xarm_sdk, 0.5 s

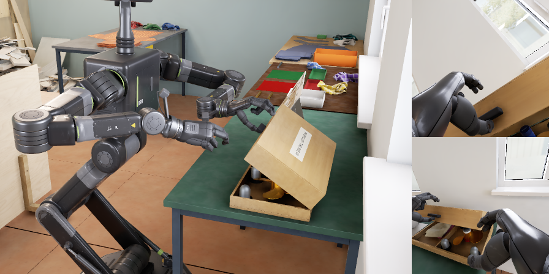R 401 -220 1041, 18 71 -68, 97 0 26, 60, tips 15 9 124, 24 84 125, 6 84 125, -10 40 66, -21 39 59. L 513 35 1036, 85 -2 -53, -53 1 -85, 66, tips 15 -6 124, 24 -87 125, 7 -87 125, -10 -40 66, -21 -39 60. Base. Camera 773 -1472 1556, -28 89 -36, 95 31 2
right.set_servo_cartesian([400.9, -220.3, 1041.0, 159.1, -43.1, 104.7])
right.set_gripper_position(531)
right.move_thumb(14.8, 9.3, 124.4)
right.move_index(23.7, 84.3, 125.3)
right.move_middle(6.1, 84.3, 125.0)
right.move_ring(-10.1, 40.4, 65.5)
right.move_little(-21.3, 39.5, 59.2)
left.set_servo_cartesian([513.2, 34.8, 1036.4, -122.3, -0.2, -91.2])
left.set_gripper_position(585)
left.move_thumb(14.8, -6.0, 123.7)
left.move_index(23.7, -87.2, 125.2)
left.move_middle(6.7, -87.0, 125.3)
left.move_ring(-9.7, -40.1, 65.9)
left.move_little(-21.0, -38.7, 59.9)
base.move(0.0, 0.0, 0.0)

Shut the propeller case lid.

right.set_servo_cartesian([400.9, -220.3, 1041.0, 158.9, -43.1, 104.8])
right.set_gripper_position(529)
right.move_thumb(14.9, 9.7, 124.3)
right.move_middle(6.0, 84.5, 125.0)
right.move_ring(-10.2, 40.4, 65.6)
right.move_little(-21.0, 39.5, 59.2)
left.set_servo_cartesian([506.1, 35.3, 1025.3, -121.4, -0.2, -91.1])
left.set_gripper_position(564)
left.move_thumb(14.9, -9.0, 124.7)
left.move_index(23.6, -86.8, 125.2)
left.move_middle(6.6, -87.2, 125.3)
left.move_ring(-9.8, -40.0, 65.9)
left.move_little(-20.7, -38.6, 59.9)
